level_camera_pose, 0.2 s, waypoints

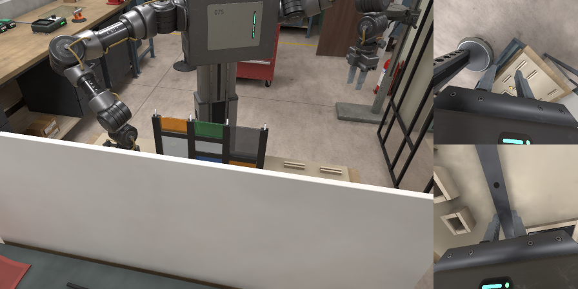R -304 835 856, 0 100 0, 20 0 98, 26. L 513 538 1061, 0 100 0, 27 0 -96, 40. Base. Camera 1722, 1 62 79, 100 -1 0
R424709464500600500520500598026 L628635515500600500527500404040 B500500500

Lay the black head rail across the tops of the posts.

R424705464500600500520500598000
